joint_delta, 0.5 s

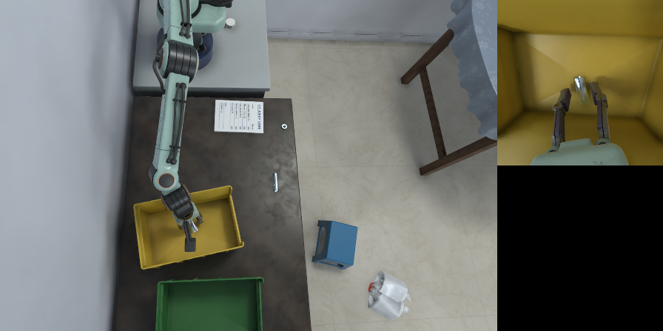R joints -7 75 -23 50 -36 40 2, 550 27 36, 15 8 -99, 47 -88 0, 32. Camera 654 98 878, -30 10 -95, 4 100 9

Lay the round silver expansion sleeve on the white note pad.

R419359461638496462556500
